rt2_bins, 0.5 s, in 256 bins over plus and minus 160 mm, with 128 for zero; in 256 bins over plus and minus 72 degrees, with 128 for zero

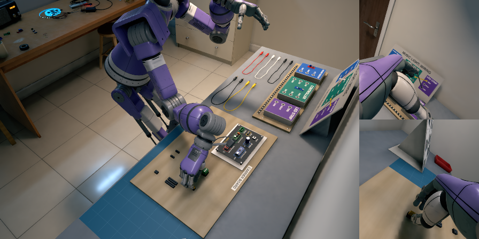R 356 -591 49, -5 -10 -99, -41 -90 12, 17, tips 15 31 124, 24 63 126, 6 63 126, -10 41 66. L 475 2 364, 34 -81 -48, -92 -38 0, 96, tips 15 12 123, 21 -106 124, 4 -106 125, -13 -107 122. Base. Camera 477 -1101 864, -21 69 -70, 96 26 -4

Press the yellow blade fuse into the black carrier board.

0 128 128 117 128 128 128 211 128 128 128 128 128 128 128 128 128 128 128 128 128 128 128 128 128 128 0 128 128 128 128 128 128 128 128 128 128 128 128 128 128 128
